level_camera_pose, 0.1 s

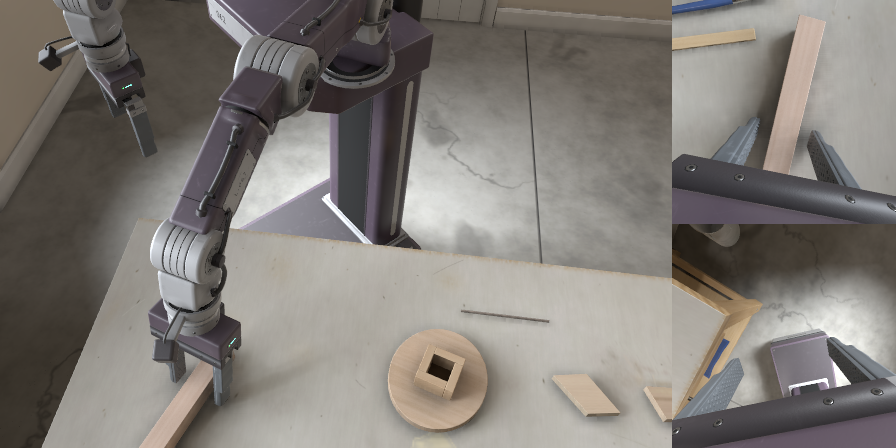R -350 755 790, 0 100 0, -60 0 80, 110. L -193 842 365, -9 98 -19, -89 0 46, 64. Camera 861, 0 79 61, 100 0 0
R413689447500600500440500580110 L452711341491598481411500546064

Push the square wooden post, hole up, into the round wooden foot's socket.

L452710341491598481411500546024
